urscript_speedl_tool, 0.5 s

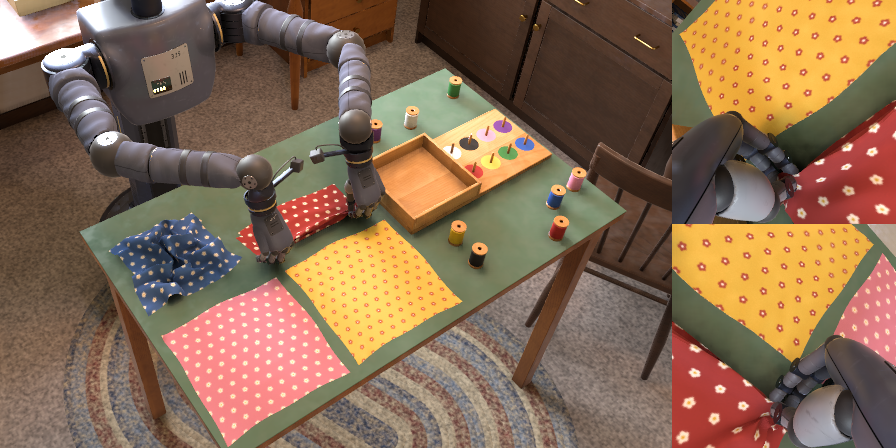R -83 1285 1046, -22 94 27, 60 34 -72, 0, tips 15 44 122, 21 57 125, 4 53 124, -12 50 122, -27 52 110. L 93 1285 1173, -19 94 29, -51 -34 79, 0, tips 15 -46 122, 21 -58 125, 4 -54 124, -12 -51 122, -27 -53 110. Base. Camera 1310, 3 75 66, 100 -4 0

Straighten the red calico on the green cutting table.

speedl(in_tool([0.000, 0.000, -0.001, 0.00, 0.00, 0.00]), a=5) # right
rq_move(255) # right
set_thumb([-0.002, -0.003, 0.002]) # right
set_index([0.000, 0.000, 0.000]) # right
set_middle([-0.001, 0.002, 0.002]) # right
set_ring([0.000, 0.002, 0.000]) # right
set_little([0.000, 0.002, 0.000]) # right
speedl(in_tool([0.000, -0.002, 0.000, 0.00, 0.00, 0.00]), a=5) # left
rq_move(255) # left
set_thumb([0.000, 0.000, 0.000]) # left
set_index([0.000, 0.000, 0.000]) # left
set_middle([0.000, 0.000, 0.000]) # left
set_ring([0.000, 0.000, 0.000]) # left
set_little([0.000, -0.002, 0.000]) # left
set_base([0.000, 0.000, 0.000])
